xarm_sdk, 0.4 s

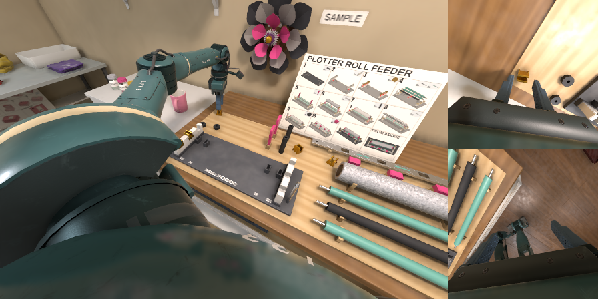R 329 -328 1042, 0 0 -100, -34 -94 0, 110. L 501 595 913, -1 0 -100, -77 -63 0, 39. Base. Head 50 45. Camera 82 62 1296, 45 54 -71, 77 -64 0
right.set_servo_cartesian([329.3, -327.9, 1042.2, -180.0, 0.3, -19.7])
right.set_gripper_position(850)
left.set_servo_cartesian([501.3, 594.6, 913.0, 179.8, 0.4, -50.7])
left.set_gripper_position(304)
base.move(0.0, 0.0, 0.0)
head.move(50.0, 45.1)

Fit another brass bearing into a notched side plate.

right.set_servo_cartesian([329.4, -327.9, 1042.4, -180.0, 0.3, -19.7])
left.set_servo_cartesian([500.5, 595.9, 908.6, 180.0, 0.3, -50.3])
head.move(49.9, 45.0)
